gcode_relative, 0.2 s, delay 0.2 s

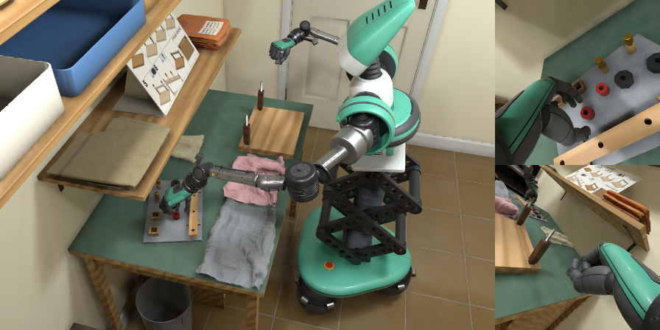R 478 -417 163, 31 41 -86, 53 68 51, 0, tips 35 65 102, 20 42 64, 5 40 64, -10 38 59, -22 37 55. L 641 446 52, 0 1 -100, -95 -30 0, 43, tips 15 -18 125, 24 -76 126, 7 -76 125, -10 -41 66, -22 -39 59. Base. Camera 133 1469 1286, 18 -72 -67, -97 -25 0

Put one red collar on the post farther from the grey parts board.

T2 G91 G1 X0.0 Y0.0 Z0.0 A0.0 B0.0 C0.0 S43.2
